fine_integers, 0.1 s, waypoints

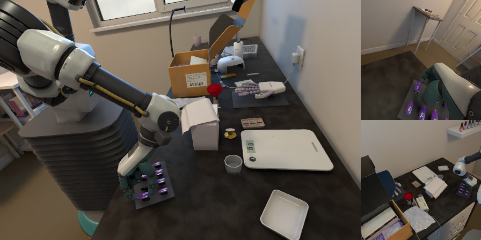R 402 -444 783, 7 -24 -97, -94 -33 1, 16, tips 15 26 125, 15 69 125, 7 44 65, -10 42 59, -22 41 53. Base. Camera 584 -742 1195, -13 83 -55, 99 5 -16
40165,-44430,78277,24256,-17193,2966,1603,1477,2550,12459,1461,6887,12545,658,4420,6505,-992,4152,5862,-2152,4084,5283,0,0,0

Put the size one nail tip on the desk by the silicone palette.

40179,-44390,78189,24296,-17269,2900,103,1503,3192,12347,1541,6245,12431,656,4371,6576,-1043,4113,5938,-2075,3987,5328,-1,18,-1
